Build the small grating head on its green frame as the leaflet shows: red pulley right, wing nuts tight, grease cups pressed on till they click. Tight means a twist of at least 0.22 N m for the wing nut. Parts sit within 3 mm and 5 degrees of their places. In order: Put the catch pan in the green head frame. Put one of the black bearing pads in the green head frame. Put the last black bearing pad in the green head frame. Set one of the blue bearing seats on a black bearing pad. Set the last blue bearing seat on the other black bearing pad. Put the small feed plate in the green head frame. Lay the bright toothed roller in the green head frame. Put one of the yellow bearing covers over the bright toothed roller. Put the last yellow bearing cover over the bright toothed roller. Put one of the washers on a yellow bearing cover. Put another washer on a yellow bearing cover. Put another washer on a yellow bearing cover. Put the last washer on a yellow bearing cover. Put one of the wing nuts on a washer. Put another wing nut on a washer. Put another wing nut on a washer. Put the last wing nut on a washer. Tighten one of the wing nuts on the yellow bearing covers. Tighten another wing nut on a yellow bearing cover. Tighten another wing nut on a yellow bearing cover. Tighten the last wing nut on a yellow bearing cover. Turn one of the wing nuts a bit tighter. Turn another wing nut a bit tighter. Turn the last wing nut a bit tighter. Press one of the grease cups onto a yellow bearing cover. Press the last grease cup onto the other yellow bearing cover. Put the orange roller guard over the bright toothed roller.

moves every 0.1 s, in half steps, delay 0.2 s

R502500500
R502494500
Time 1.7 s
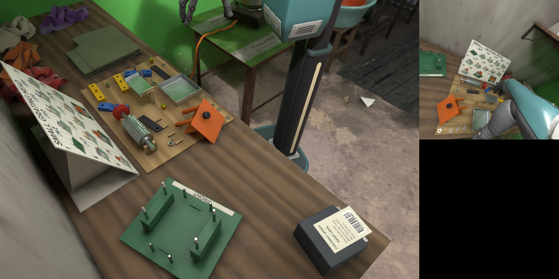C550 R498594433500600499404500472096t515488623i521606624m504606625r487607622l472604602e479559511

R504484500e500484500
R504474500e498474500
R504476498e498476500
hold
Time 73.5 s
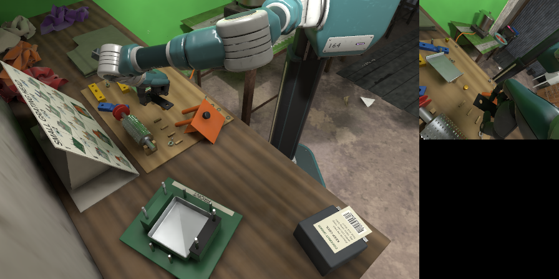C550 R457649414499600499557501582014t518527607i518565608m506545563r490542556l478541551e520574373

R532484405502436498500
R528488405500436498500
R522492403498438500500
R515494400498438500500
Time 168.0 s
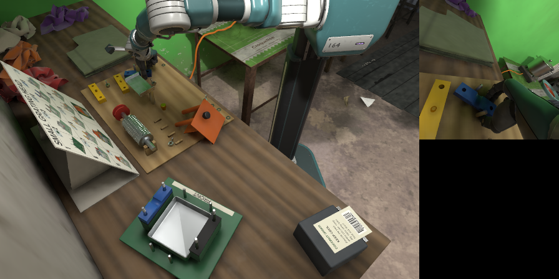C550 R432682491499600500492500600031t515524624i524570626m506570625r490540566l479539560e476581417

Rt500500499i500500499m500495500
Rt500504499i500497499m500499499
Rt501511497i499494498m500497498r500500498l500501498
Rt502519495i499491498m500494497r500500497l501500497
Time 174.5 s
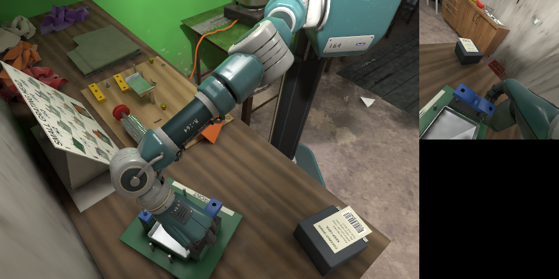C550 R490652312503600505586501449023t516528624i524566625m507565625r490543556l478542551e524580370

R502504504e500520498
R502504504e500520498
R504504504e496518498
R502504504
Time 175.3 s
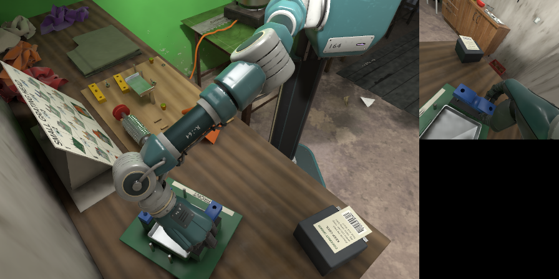C550 R491656312502600506586501449023t516528624i524566625m507565625r490543556l478542551e525583369

R502508504
R502508504
R502510504
R502510504
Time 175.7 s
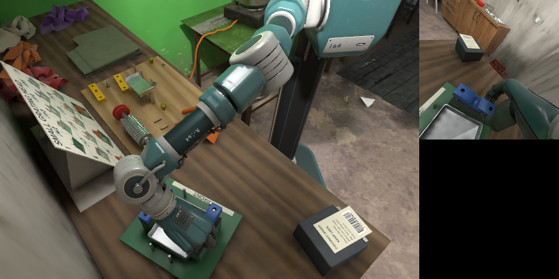C550 R491658312503600505586501449023t516528624i524566625m507565625r490543556l478542551e525585369

R502498504
hold
hold
hold
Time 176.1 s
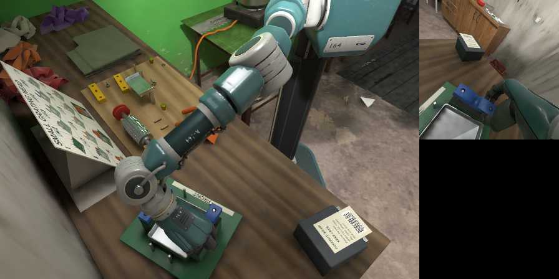C550 R491659312503600505586500449023t516528624i524566625m507565624r490543556l478542551e524586369

hold
hold
hold
R502494504
R502492502
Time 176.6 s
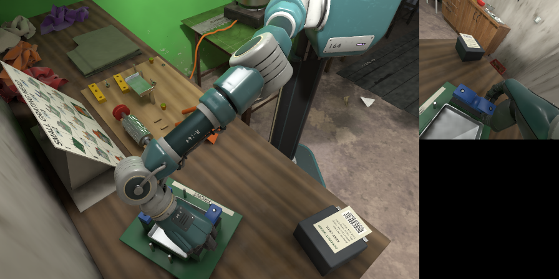C550 R491659312502600505586501449023t516528624i524566625m507565624r490543556l478542551e524586369

hold
hold
R504496504
hold
hold
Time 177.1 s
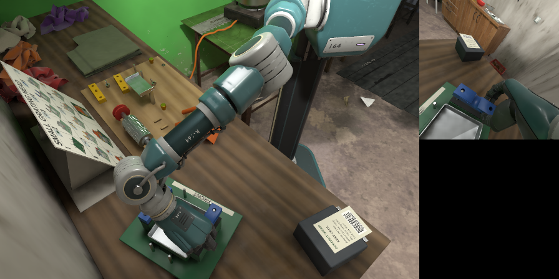C550 R490658312502600506586501449023t516528624i524566625m507565625r490543556l478542551e524585369

hold
R502500504
R500504502
R500508502
R502508504
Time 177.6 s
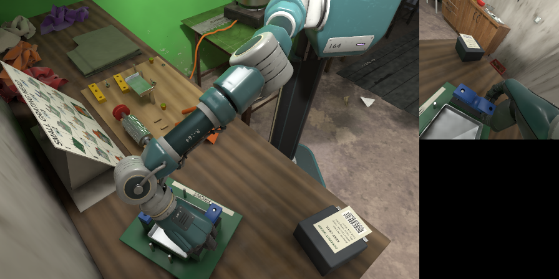C550 R491658312502600505586501449023t516528624i524566625m507565625r490543556l478542551e525585369

R502512504
R502516504
R502492502
hold
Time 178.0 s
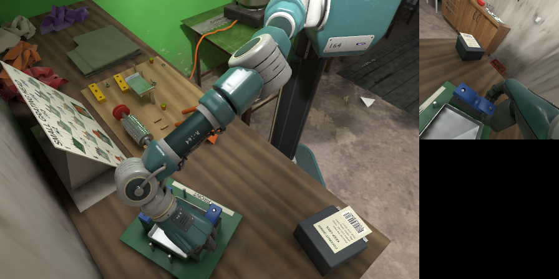C550 R491660312503600506586501449023t516528624i524566625m507566625r490543556l478542551e524587369

hold
Rt501518495m499493498
hold
hold
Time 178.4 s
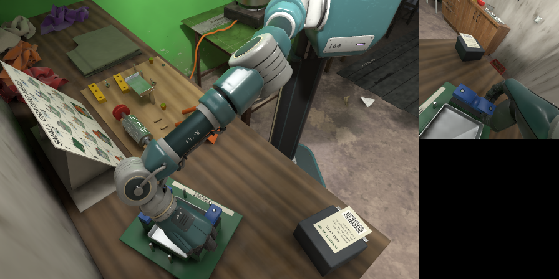C550 R490659312502600506586501449023t516528624i524566625m507566625r490543556l478542551e524586369

R502496504
R504494506
hold
hold
R502502504
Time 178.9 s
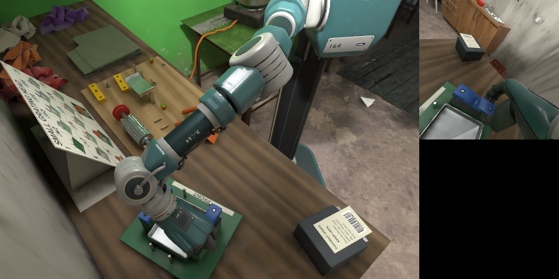C550 R491659312502600505586501449023t515528624i524566625m506566625r490543556l478542551e525585369

R502506504
R502508504
R502508502
R502510502
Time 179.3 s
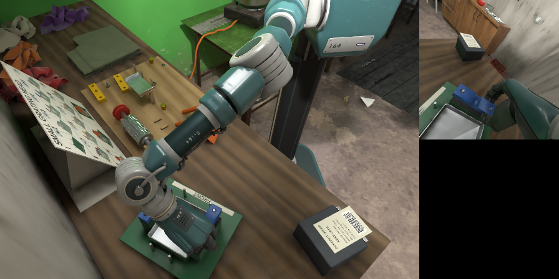C550 R491660312502600506586501449023t515528624i524566625m506566625r490543556l478542551e525586369

R502510504
R504510504
R502508504
R502508504
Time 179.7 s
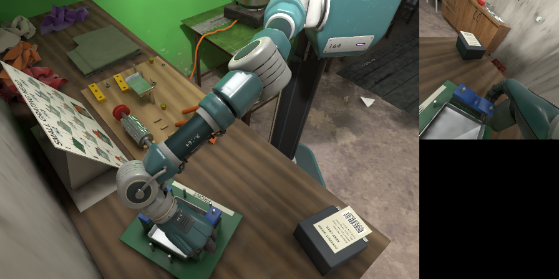C550 R491662312502600506586501449023t515528624i524566625m506566625r490543556l478542551e524587369

R502508504
R502510504
R502508504
R502508504
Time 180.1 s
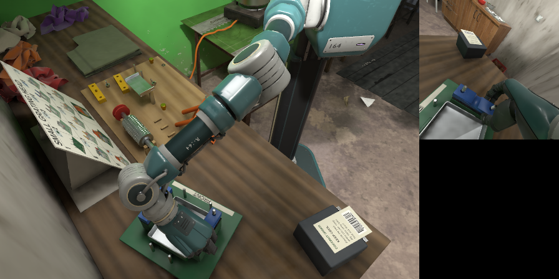C550 R491665312502600506586501449023t515528624i524566625m506566625r490543556l478542551e524589369

R502506504
R502504504
R502502502
R502502502
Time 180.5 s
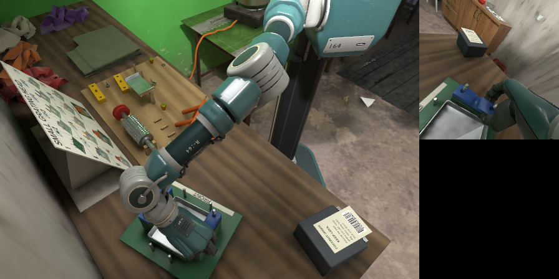C550 R491667312503600506586501449023t515528624i524566625m506566625r490543556l478542551e524591369

R502502504e500520500
Re502522498
R504502504
hold
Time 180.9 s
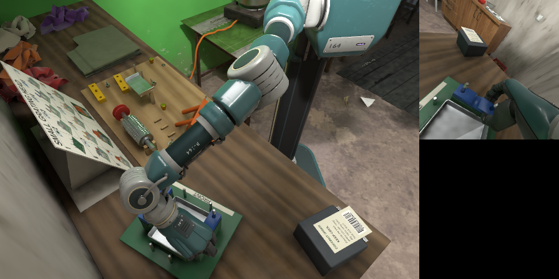C550 R491668312503600505586501449023t515528624i524566625m506566625r490543556l478542551e524592369

R502502504
hold
hold
R502498502t503518494
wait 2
